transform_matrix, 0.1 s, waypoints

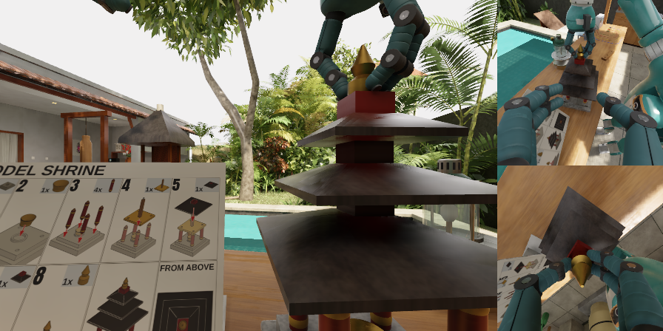R 384 -216 1198, -1 0 -100, -94 -34 1, 20, tips 0 -19 144, 12 18 146, -12 18 146. L 402 26 1280, -8 -85 -53, -100 9 0, 50, tips 0 34 145, 12 -33 147, -12 -33 147. Base. Head -18 0. Camera 194 -28 1110, 95 -31 0, -31 -95 0
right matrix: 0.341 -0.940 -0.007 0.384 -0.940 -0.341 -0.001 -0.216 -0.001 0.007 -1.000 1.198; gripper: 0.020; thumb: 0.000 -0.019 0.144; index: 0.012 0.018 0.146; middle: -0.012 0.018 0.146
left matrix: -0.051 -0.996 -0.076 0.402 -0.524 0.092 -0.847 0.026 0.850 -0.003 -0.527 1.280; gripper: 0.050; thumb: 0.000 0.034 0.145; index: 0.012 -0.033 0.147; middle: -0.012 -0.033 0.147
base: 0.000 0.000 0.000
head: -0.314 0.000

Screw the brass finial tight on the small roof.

right matrix: -0.395 -0.918 -0.012 0.383 -0.918 0.395 -0.004 -0.217 0.008 0.010 -1.000 1.194; gripper: 0.005; thumb: 0.000 0.001 0.136; index: 0.012 0.003 0.141; middle: -0.012 0.002 0.140
left matrix: -0.051 -0.996 -0.076 0.401 -0.525 0.092 -0.846 0.025 0.850 -0.003 -0.527 1.279; gripper: 0.051
base: 0.000 0.000 -0.001
head: -0.312 0.008
